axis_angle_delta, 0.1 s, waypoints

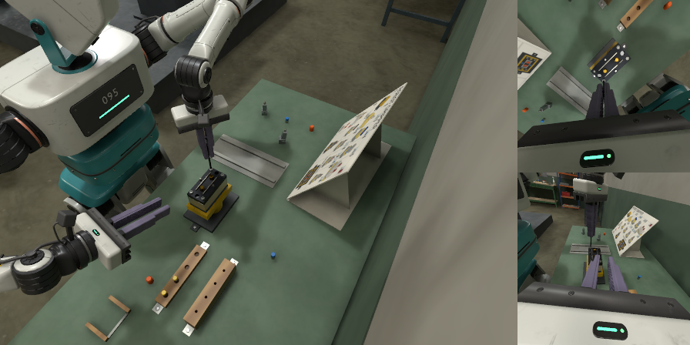R 390 -135 236, 16 93 -34, 98 -17 0, 20. L 366 77 206, 1 -1 -100, -58 -81 0, 5. Base. Camera 781 -351 882, -31 52 -80, 86 52 1

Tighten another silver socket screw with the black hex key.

right position: 0.0 0.1 0.0; rotation: -0.23 0.80 -0.55 0.9
left position: 1.0 0.0 1.5; rotation: -0.14 0.00 -0.99 1.2; gripper: 0.0
base: 0.0 0.0 0.0
